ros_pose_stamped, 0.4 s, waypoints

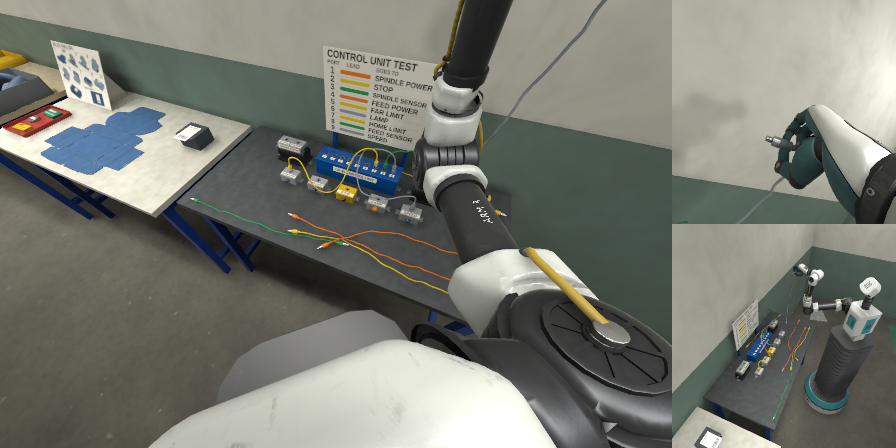R 408 -495 711, 37 -66 -65, 33 -56 76, 2, tips 16 35 105, 18 58 108, 7 45 62, -10 43 55, -22 42 50. Base. Head -18 55. Camera 72 -29 730, 54 -18 -83, -32 -95 0
pose: {position: {x: 0.4078, y: -0.4945, z: 0.7107}, orientation: {x: 0.878, y: 0.234, z: 0.103, w: 0.405}}
gripper: {position: 0.0020}
thumb: {thumb_x: 0.0165, thumb_y: 0.0349, thumb_z: 0.1054}
index: {index_x: 0.0183, index_y: 0.0582, index_z: 0.1082}
middle: {middle_x: 0.0065, middle_y: 0.0455, middle_z: 0.0623}
ring: {ring_x: -0.0101, ring_y: 0.0432, ring_z: 0.0553}
little: {little_x: -0.0220, little_y: 0.0415, little_z: 0.0505}
base: {forward: 0.0000, left: 0.0000, turn_left: 0.000}
head: {pan: -0.323, tilt: 0.959}

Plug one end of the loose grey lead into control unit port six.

pose: {position: {x: 0.3931, y: -0.4938, z: 0.7153}, orientation: {x: 0.877, y: 0.232, z: 0.108, w: 0.407}}
gripper: {position: 0.0000}
thumb: {thumb_x: 0.0210, thumb_y: 0.0587, thumb_z: 0.0905}
index: {index_x: 0.0239, index_y: 0.0353, index_z: 0.0913}
middle: {middle_x: 0.0065, middle_y: 0.0454, middle_z: 0.0624}
ring: {ring_x: -0.0102, ring_y: 0.0432, ring_z: 0.0550}
little: {little_x: -0.0215, little_y: 0.0415, little_z: 0.0508}
base: {forward: -0.0542, left: 0.0158, turn_left: -0.169}
head: {pan: -0.324, tilt: 0.959}
